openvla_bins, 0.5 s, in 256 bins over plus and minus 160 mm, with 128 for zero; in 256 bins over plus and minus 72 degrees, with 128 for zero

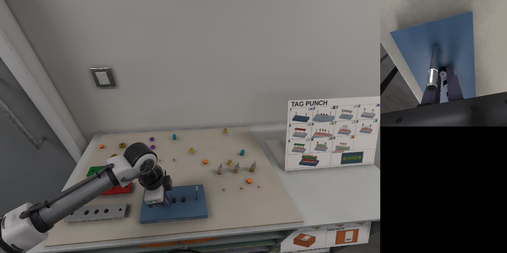R -85 250 534, 18 76 63, -9 -62 78, 12. Base. Head -5 39. Camera 1460, 0 -78 -63

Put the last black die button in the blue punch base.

128 129 129 128 128 128 56 128 128 128 128 128
